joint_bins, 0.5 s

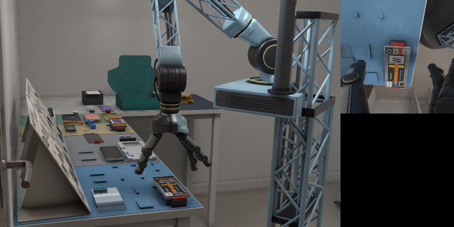R joints -38 48 45 125 -66 36 -96, 189 508 882, 0 1 -100, -66 -75 -1, 152, tips 0 -91 177, 30 125 157, 0 90 178, -30 125 157. Torso joints 573. Base. Camera -504 1652 1336, 50 -84 -21, -85 -52 3

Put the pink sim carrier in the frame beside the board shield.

154 120 130 134 135 126 110 224 128 139 128 128 128 128 128 117 128 128 128 128 128 128 128 128
